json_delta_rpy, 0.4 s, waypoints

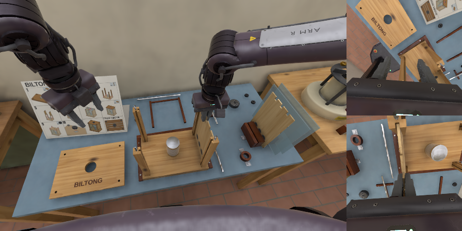R 459 -148 259, 1 0 -100, -9 100 0, 4. L 414 220 373, -1 0 -100, 82 -57 -1, 59. Base. Head -4 54. Camera 129 -4 743, 58 -4 -81, -7 -100 0

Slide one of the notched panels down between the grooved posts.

{"right": {"position": {"x": -0.9, "y": -0.5, "z": -1.6}, "rotation": {"roll": 0.0, "pitch": 0.1, "yaw": 0.0}, "grip": 0.16}, "left": {"position": {"x": 0.4, "y": 0.3, "z": -0.2}, "rotation": {"roll": 0.1, "pitch": -0.1, "yaw": 0.2}}}
